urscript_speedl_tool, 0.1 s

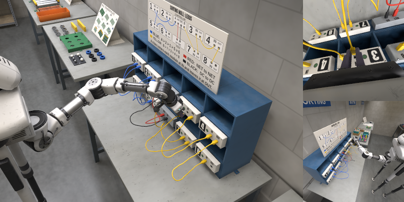R 153 900 1029, 44 87 24, -49 1 87, 14. Base. Camera 1173, 0 62 78, 100 0 0

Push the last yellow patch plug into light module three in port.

speedl(in_tool([-0.026, 0.000, 0.014, -0.03, -0.02, 0.02]), a=5)
rq_move(254)
set_base([0.000, 0.000, 0.00])
